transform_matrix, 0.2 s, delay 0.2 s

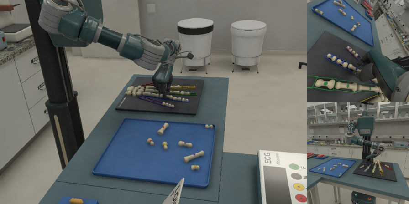R 358 132 33, -1 0 -100, -25 -97 0, 3, tips 16 33 124, 16 58 126, 7 45 63, -10 43 56, -22 41 51. Base. Camera 651 -1130 687, -24 85 -47, 97 24 -6
matrix: 0.967 -0.255 -0.005 0.358 -0.255 -0.967 -0.001 0.132 -0.005 0.002 -1.000 0.033; gripper: 0.003; thumb: 0.016 0.033 0.124; index: 0.016 0.058 0.126; middle: 0.007 0.045 0.063; ring: -0.010 0.043 0.056; little: -0.022 0.041 0.051
base: 0.000 0.000 0.000

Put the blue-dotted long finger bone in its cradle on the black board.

matrix: 0.967 -0.255 -0.005 0.358 -0.255 -0.967 0.001 0.133 -0.005 0.001 -1.000 0.050; gripper: 0.020; thumb: 0.016 0.022 0.124; index: 0.015 0.074 0.124; middle: 0.007 0.044 0.067; ring: -0.010 0.042 0.060; little: -0.022 0.040 0.054
